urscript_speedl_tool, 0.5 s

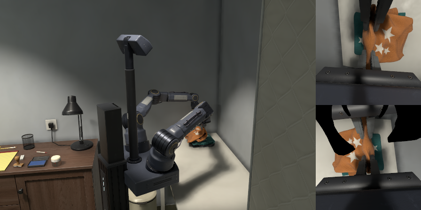R 318 797 2036, 14 81 56, 96 -24 10, 9. L 310 799 2107, 25 97 -8, -96 24 -11, 10. Base. Camera 1702, -1 29 96, 100 3 0

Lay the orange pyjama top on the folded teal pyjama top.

speedl(in_tool([-0.033, 0.031, 0.053, -0.02, 0.00, -0.02]), a=5) # right
rq_move(245) # right
speedl(in_tool([-0.006, -0.032, 0.062, 0.02, 0.00, 0.00]), a=5) # left
rq_move(242) # left
set_base([0.000, 0.000, 0.000])
